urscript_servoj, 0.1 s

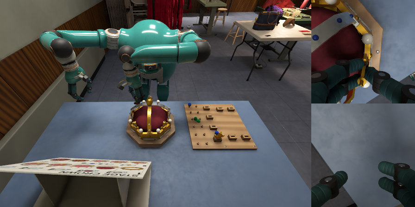R joints 109 80 -66 104 103 -98 71, 495 -270 972, -1 0 -100, 94 -34 -1, 40, tips 0 -29 145, 12 28 146, -12 28 146. L joints 123 38 -77 95 -82 94 -46, 473 -6 938, 6 8 -99, -63 -77 -10, 0, tips 0 9 145, 12 -7 147, -12 -8 146. Torso joints 394. Base. Camera 988 157 1421, -71 -10 -70, -12 99 -2
servoj([1.9056, 1.4008, -1.1543, 1.8156, 1.8023, -1.7084, 1.2329]) # right
rq_move(175) # right
set_thumb([0.000, -0.029, 0.145]) # right
set_index([0.012, 0.028, 0.146]) # right
set_middle([-0.012, 0.028, 0.146]) # right
servoj([2.1498, 0.6699, -1.3488, 1.6613, -1.4288, 1.6375, -0.8008]) # left
rq_move(255) # left
set_thumb([0.000, 0.009, 0.145]) # left
set_index([0.012, -0.007, 0.147]) # left
set_middle([-0.012, -0.008, 0.146]) # left
set_torso([0.394])
set_base([0.000, 0.000, 0.0000])

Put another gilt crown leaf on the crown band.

servoj([2.1493, 0.6724, -1.3494, 1.6682, -1.4321, 1.6346, -0.7916]) # left
set_thumb([0.000, -0.001, 0.140]) # left
set_index([0.012, 0.001, 0.142]) # left
set_middle([-0.012, 0.000, 0.143]) # left
